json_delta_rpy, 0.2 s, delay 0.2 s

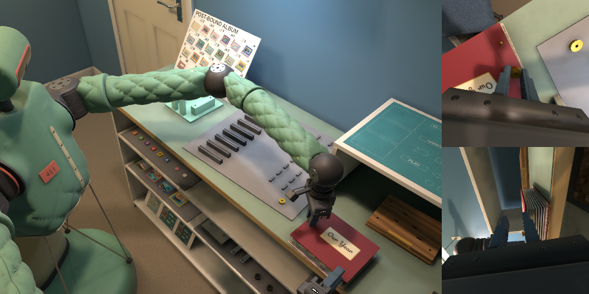R 1029 -173 880, 58 81 1, 9 -5 -99, 26. L 959 -2 878, 0 1 -100, -24 97 1, 19. Base. Camera 822 -704 1758, -14 73 -67, 98 20 1

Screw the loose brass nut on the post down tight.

{"left": {"rotation": {"roll": 0.0, "pitch": 0.0, "yaw": -11.9}, "grip": 0.28}}
